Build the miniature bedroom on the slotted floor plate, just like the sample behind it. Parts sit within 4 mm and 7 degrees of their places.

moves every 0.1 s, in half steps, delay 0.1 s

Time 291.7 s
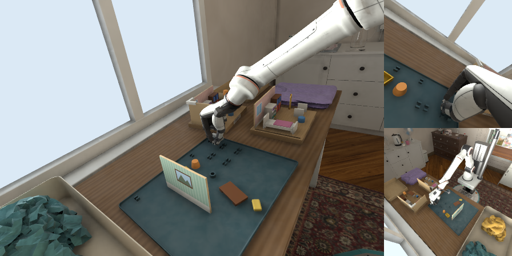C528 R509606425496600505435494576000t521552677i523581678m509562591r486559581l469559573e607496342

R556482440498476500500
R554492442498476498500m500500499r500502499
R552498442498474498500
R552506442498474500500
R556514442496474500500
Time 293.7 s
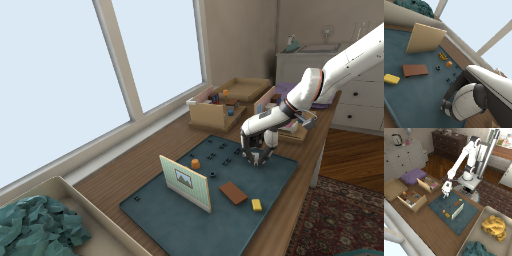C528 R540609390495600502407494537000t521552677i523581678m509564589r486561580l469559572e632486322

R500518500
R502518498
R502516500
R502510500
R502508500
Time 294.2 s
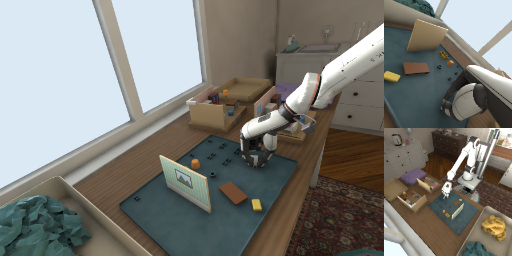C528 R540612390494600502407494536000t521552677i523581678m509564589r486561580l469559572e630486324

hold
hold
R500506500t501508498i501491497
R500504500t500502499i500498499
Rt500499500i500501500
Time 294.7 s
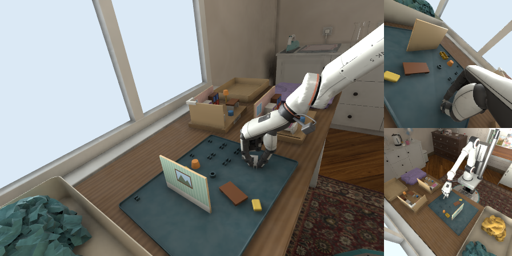C528 R540612390494600502407494536000t521551677i523581678m509564589r486561580l469559572e630486324

R502502500t500499500i500501500
R502494500t500498500i500502500
R502486500t500497500i500502500
R502482500t500495500i499506500m500500503r500499502l500499502
R502484500t500496500i499504500m500496506r500500505l501496504
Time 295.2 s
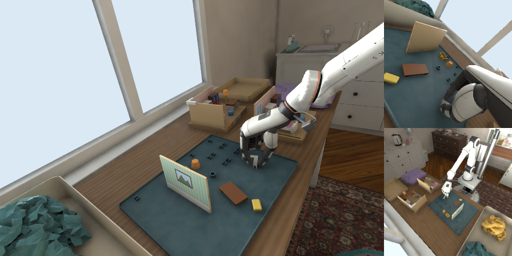C528 R540610390494600502407493536005t521548677i523584678m509564589r486561580l469559572e631486323

Rm500499507r500498505l501498507
Rm500497507r500495506l501499504
Rm499500509r500496506l501500502
R500502500r500498505l500500502
Rm500502505l500500502
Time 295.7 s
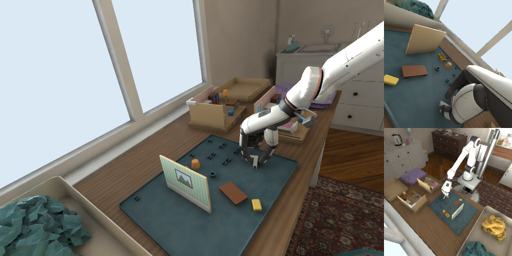C528 R540608390494600502407494536008t521545677i522588678m509560602r486556589l470556579e632486322

Rr500500503l500500502
Rl501500502
Rm500500501r500501502l501500502
Rl501500502
R502504500r500501501l500500502
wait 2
R500504500t500498500i500503500
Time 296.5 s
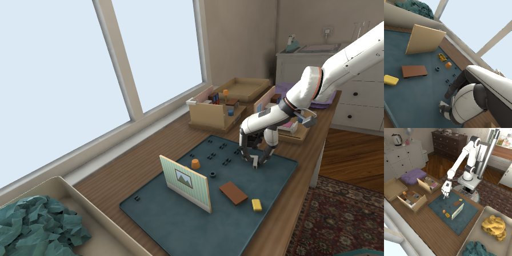C528 R540608390494600502407494536009t521545677i522588678m509562605r486557594l469556584e632486322

Rt500486503i499518503
Rt500465504i499536503
Rt501455500i499544499
Rt501457495i501540495
Rt500473495i501524495
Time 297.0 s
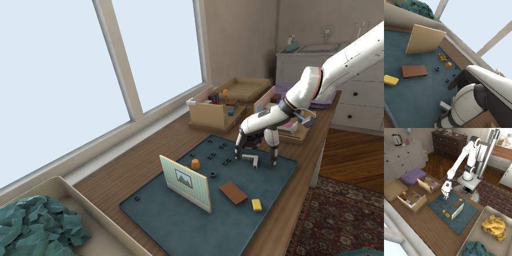C528 R539608390494600502407494536072t521504679i521632680m509562605r486557594l469556584e632486322

hold
hold
hold
hold
R498496494500512500500t500508502i500491502
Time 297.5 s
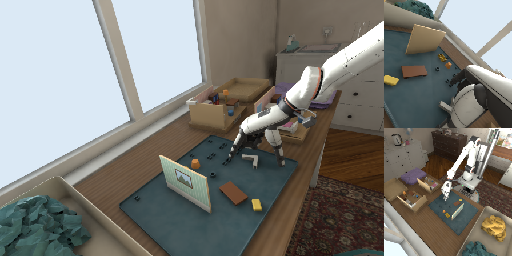C528 R539608390494600502407494536100t521484675i522648676m509562605r486557594l469556584e632486322

R492490490498522500500t500513502i500486502
R492490490500522500500t500516501i499485501
R494494492500518500500t500511500i499489500
R494494494500514500500t500509500i500490500
R496494496500514500500t500511500i500489500
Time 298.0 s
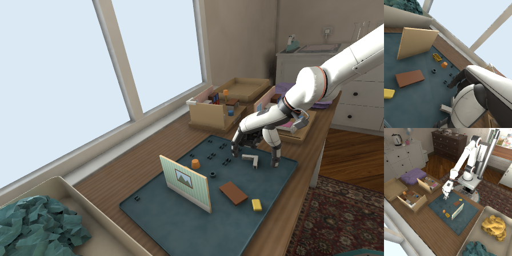C528 R538605388495600502414494551072t521502677i521629678m509562605r486557594l469556584e635485318

R496494494500516500500t500511500i500490500
R496494494500516500500t500510500i500489499
R494494494500514500500t500509499i500489491
R494494496500516498500t500509495i501488484
R494494494500518498500t500509489i500495490
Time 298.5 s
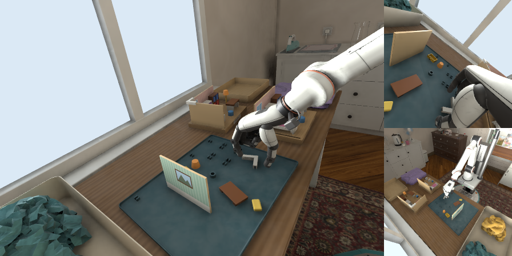C528 R536603386495600503422494563045t521519676i521608672m509562605r486557594l469556584e637485316

R496494494500518500500t501509483i501497491
R496494494500516500500t500504490i501498494
R496496494500516500500t501504491i501499497
R494496494498520498500t501505494i501496496
R490492488498532498500t502501497i500499499
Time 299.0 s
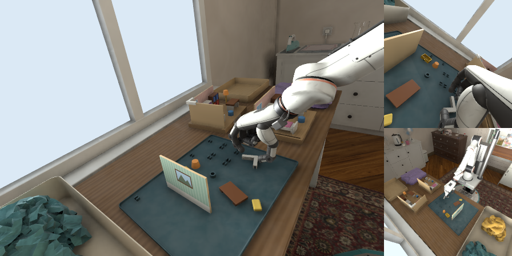C528 R535601385496600503434495575031t523531658i523603659m509562605r486557594l469556584e637485316

R484488485500544498500
R481488483500550498500t500498501
R481492479498554498500i500501500
R481496477498556498500t499500500
R479500477498556498500
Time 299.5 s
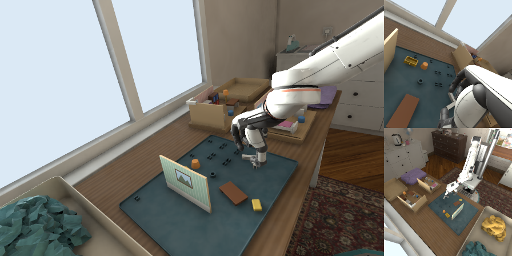C528 R530597380498600503473496596030t523531657i523602658m509562605r486557594l469556584e632485317

R479504477498554498500
R479504477498556498500
R479506475496556498500
R481508477496554498500
R481512477496556498500
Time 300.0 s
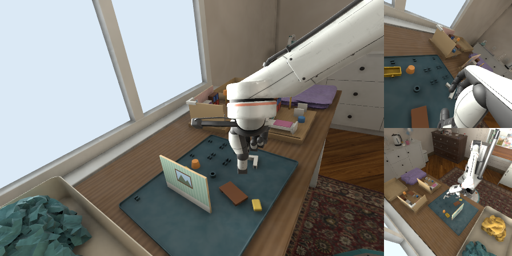C528 R524597375499600503525497597030t523531657i523602658m509562605r486557594l469556584e614489320

R481514475496556498500
R479518475496554498500
R479522477496554500500
R481526477496552500500
R483526477496548500500
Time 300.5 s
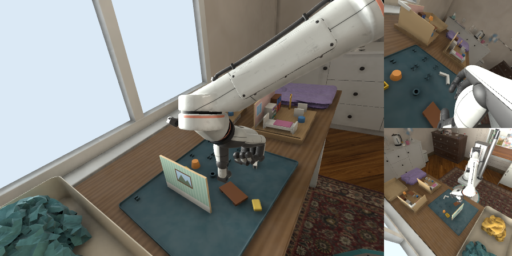C528 R519601368500600502570498571030t523531657i523602658m509562605r486557594l469556584e594498323

R485522479496540500500
R487518484496530502500
R492512490498516502500
hold
hold
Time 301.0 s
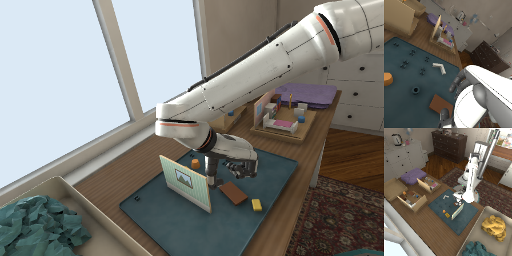C528 R515605364500600501587499549030t523531657i523602658m509562605r486557594l469556584e583506325

hold
hold
hold
R504500502
hold
R504500500
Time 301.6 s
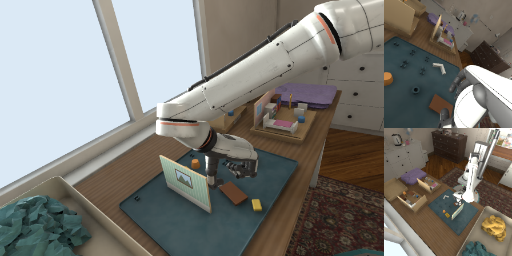C528 R515605364500600500587500549030t523531657i523602658m509562605r486557594l469556584e583505325

hold
hold
R502514500
R504528500
R504540500
R502542500
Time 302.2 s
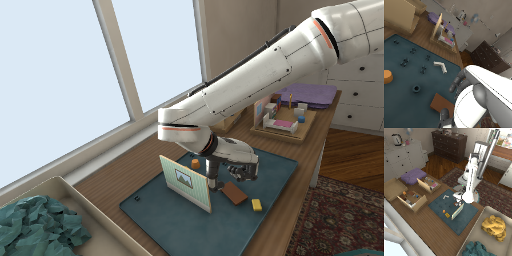C528 R515609364500600500587500549030t523531657i523602658m509562605r486557594l469556584e583506326

R502540500
R504534500
R504526500
R502518500
R502512500
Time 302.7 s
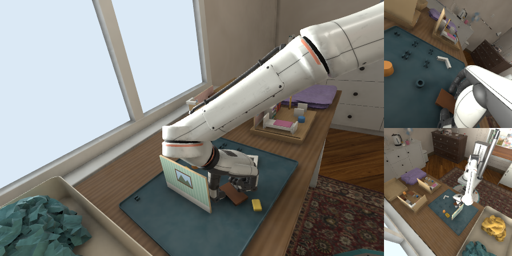C528 R515618364500600500587500549030t523531657i523602658m509562605r486557594l469556584e579509326

hold
hold
Rt501505498i501494499
hold
hold
Rt499498501i500499500
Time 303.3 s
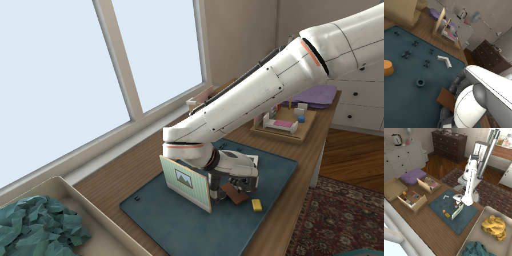C528 R515618364500600501587500549026t523534655i523600656m509562605r486557594l469556584e579509326

Rt499500501i500497499m500500498r500500498l501500499
Rt500501500i501496499m500499495r500500496l501501496
R500504500500500500500t501503498i501495499r500500496
Rt501503498m500500495r500500496l501501496
Rm500500495r500500496l500501497
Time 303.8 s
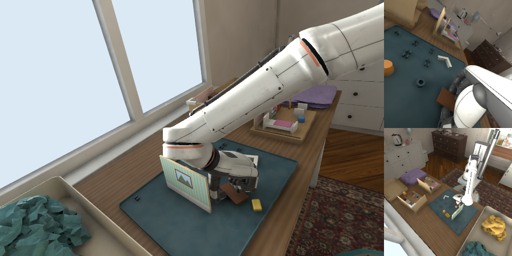C528 R515619364500600501587500549024t523534655i524598656m509561601r486557590l470557581e579509326

R502502500m500500496r500500496l500501497
Ri500496500m500500496r500501496l500501497
R504492502500498500500
R510474508500494500500m500501497r499501497l500500497
R523454521500488500500
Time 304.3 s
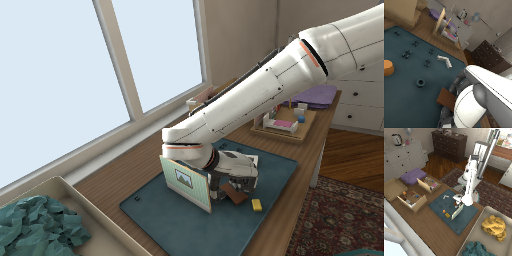C528 R515618364501600501587499549024t523534654i524598656m509562594r486558584l470558576e579509326

R541444539500482502500m500501498r499502498
R554440554500474500500
R560438560500468500500
R562442562500466500500
R564452564500464498500
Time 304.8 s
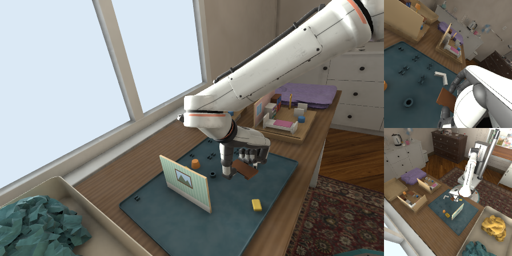C528 R526603376499600500575500566025t523534654i524597656m509563592r485560582l469558574e596497326

R564466566502464498500
R564478566502464498500
R566488566502462500500
R564496564502462500500
R562500562502464500500
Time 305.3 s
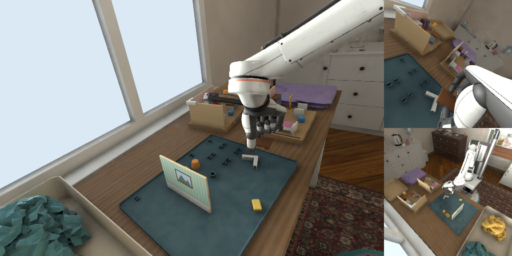C528 R543594394500600499547501588025t523534654i524597656m509563592r485560582l469558574e617488324

R560500562502464500500
R560500560504464500500
R560500560504464500500
R558500560502464500500
R558502562502464502500
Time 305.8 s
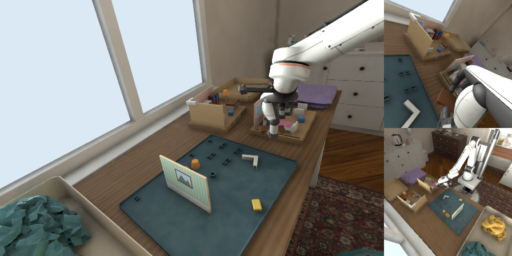C528 R559594410500600500514500599025t523534654i524597656m509563592r485560582l469558574e632486320

R558502560502464502500
R558500560502464500500
R552500556502468500500
R544500547504474502500
R541500543504478502500t501503500i501496498
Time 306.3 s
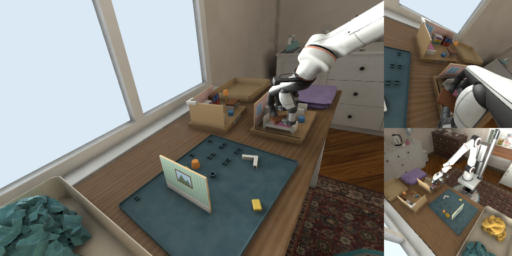C528 R573594426501600499480501598025t524534654i524597656m509563592r485560582l469558574e636485319

R541502541502478500500
R539502541502478500500
R537502539502478500500
R539502539500478500500
R541504541500478500500
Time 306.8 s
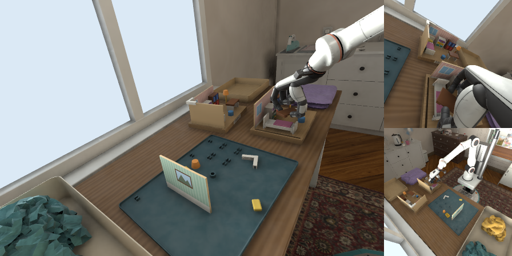C528 R584594438500600500459500591025t524534655i524597656m509563592r485560582l469558574e635486324

R545504545502476502500
R546506548502476502500
R552512554502472500500
R564520566500468500500
R566524568500470500500
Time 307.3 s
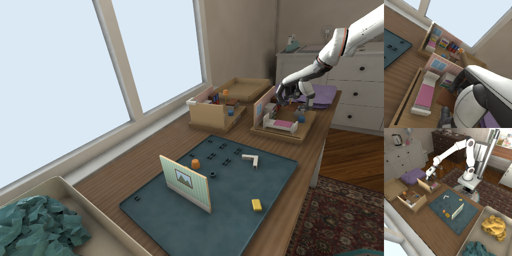C528 R596595451500600500438500579025t524534655i524597656m509563592r485560582l469558574e636488337

R564526566502472500500
R554522554502478500500
R541518541500484500500
R523510523
R510504506502498500500
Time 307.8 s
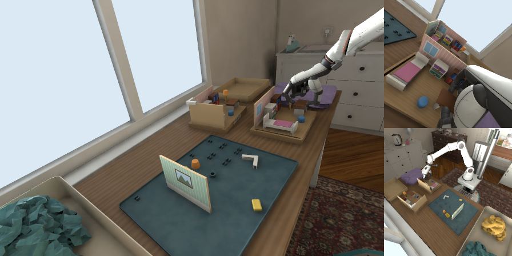C528 R611601468500600499422500562025t524534655i524597656m509563592r485560582l469558574e640496357

R500500498
hold
hold
R500500498
hold
R498500496
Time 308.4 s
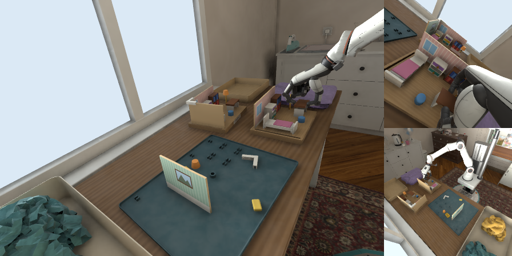C528 R612601469500600500421500561025t524534655i524597656m509563592r485560582l469558574e640497359

hold
hold
R500500498
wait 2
R502502496504500506500
R502502492510500510500
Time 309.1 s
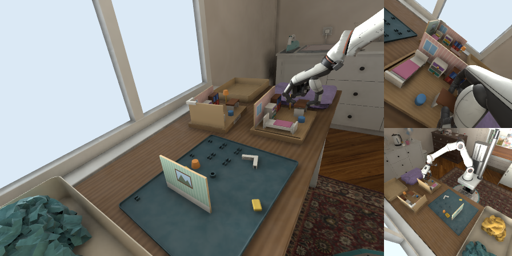C528 R612601468500600500421500561025t524534655i524597656m509563592r485560582l469558574e640496358

R504504492512500512500
R504504492510500512500
R504504494510500512500
R502502494508500510500
R502504498504500506500
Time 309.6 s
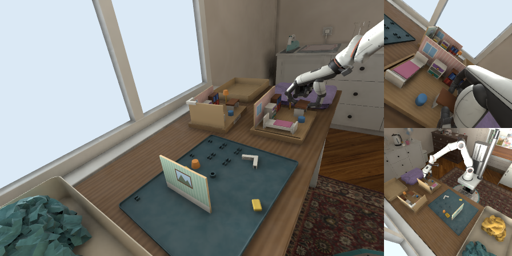C528 R612602468489599509422486560025t524534655i524597656m509563592r485560582l469558574e642495356

R500506502
R498508502
R498506502
R502504502
R504504504
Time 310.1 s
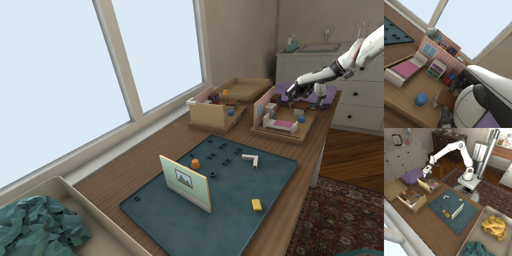C528 R612603468486599510422483560025t524534655i524597656m509563592r485560582l469558574e643496357

R504504504
R504504502
R502504500
R498502498
R494502498
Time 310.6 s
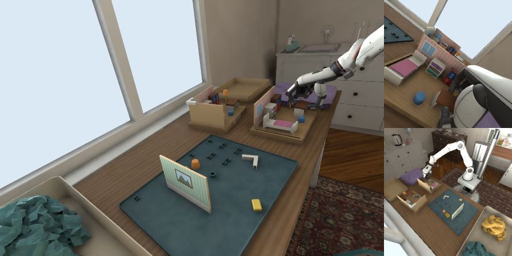C528 R613603469486599510422483560025t524534655i524597656m509563592r485560582l469558574e643496358

R492502496
R492502496
R494500500500500498500
R494502500494500492500
R496506500488500486500
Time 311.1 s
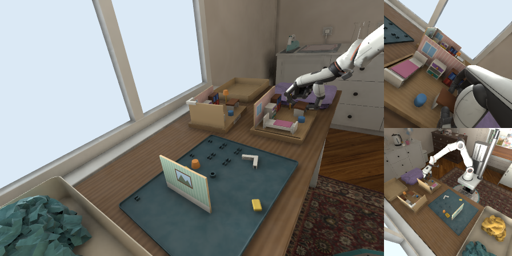C528 R612604469487599510422483560025t524534655i524597656m509563592r485560582l469558574e643496358

R498506500487500484500
R500504500490500486500
R500502498
R500502496
R502502496
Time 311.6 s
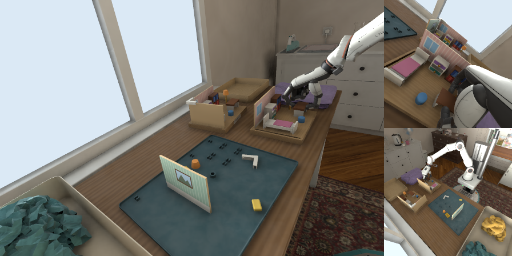C528 R612605469498600501421498561025t524534655i524597656m509563592r485560582l469558574e640497359

R502502498500500500500
hold
hold
Rt500503500i500498500
Rt500501500i500499500
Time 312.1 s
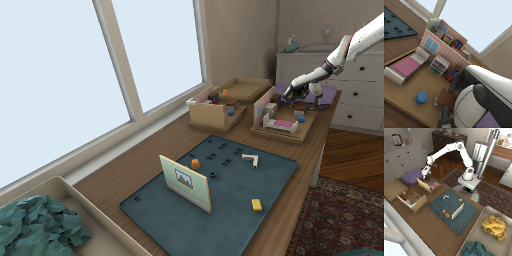C528 R612605469499600501421498561025t524534655i524597656m509563592r485560582l469558574e640497359

Rt500499500i500501500
Rt500498500i500501500
Rt500498500i500502500
Rt500497501i500503501
hold
Rt499499501i499502501m500499506r500498504l501498505
